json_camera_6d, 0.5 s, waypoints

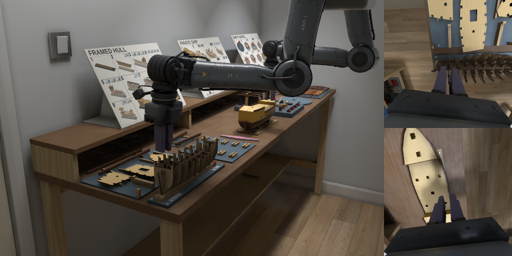R 342 -135 1643, 0 96 28, 86 14 -49, 16. L -77 50 1011, -3 96 29, 69 -18 70, 13. Base. Camera 1277, -1 -96 -28
{"right": {"position": [0.342, -0.135, 1.643], "rotation": [0.509, -0.239, 0.827, 0.861, 0.138, -0.490], "gripper": 0.016}, "left": {"position": [-0.077, 0.050, 1.011], "rotation": [-0.719, -0.223, 0.658, 0.694, -0.185, 0.696], "gripper": 0.013}, "base": [0.000, 0.000, 0.000]}

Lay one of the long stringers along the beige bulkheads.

{"right": {"position": [0.342, -0.135, 1.643], "rotation": [0.509, -0.239, 0.827, 0.861, 0.138, -0.490], "gripper": 0.016}, "left": {"position": [-0.121, 0.048, 1.130], "rotation": [-0.209, -0.317, 0.925, 0.973, 0.027, 0.229], "gripper": 0.013}, "base": [0.000, 0.000, 0.000]}
